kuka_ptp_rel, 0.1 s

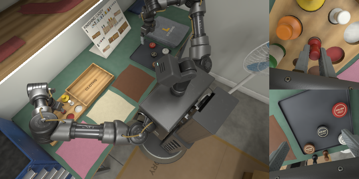R joints -47 144 62 106 -79 32 149, 508 -275 194, 0 0 -100, 10 -100 0, 110. L joints 120 46 -132 77 -75 23 -121, 573 508 65, 0 0 -100, -85 -53 0, 20. Torso joints 590. Base. Camera -23 351 958, 35 -30 -89, -71 -71 -4

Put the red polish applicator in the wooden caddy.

L: PTP_REL {A1 -0.21, A2 0.15, A3 -0.02, A4 0.04, A5 0.20, A6 -0.17, A7 -0.02}
L: GRIP(14.9)
